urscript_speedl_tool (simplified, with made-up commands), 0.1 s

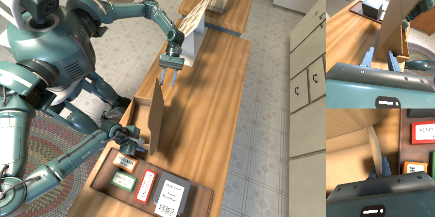R -29 739 186, 50 86 -7, -14 0 -99, 9. L 71 604 445, -14 54 -83, -99 0 16, 38. Base. Camera 762, 8 88 46, 100 -9 0

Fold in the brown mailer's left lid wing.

right: speedl(in_tool([0.000, 0.000, 0.000, 0.00, 0.00, 0.00]), a=5)
right: rq_move(255)
left: speedl(in_tool([0.061, 0.033, 0.095, 0.00, 0.00, 0.00]), a=5)
left: rq_move(148)
set_base([0.000, 0.000, 0.00])
